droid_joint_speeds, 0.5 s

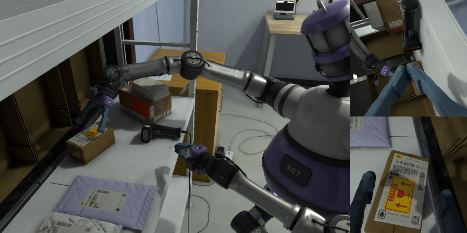R joints -67 135 46 38 -26 55 -51, 718 -515 109, 64 30 -71, 43 -90 0, 100. L joints 74 3 -80 80 -72 19 -126, 494 -246 77, 9 -98 -17, -1 17 -99, 0. Torso joints 119. Camera 910 374 676, -46 -71 -53, -84 54 -1

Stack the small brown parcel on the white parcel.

[0.02, 0.11, -0.48, 0.07, 0.54, -0.20, -0.19, 0.00, 0.00, 0.00, 0.00, 0.00, 0.00, 0.00, 0.00, 1.00, -0.001]
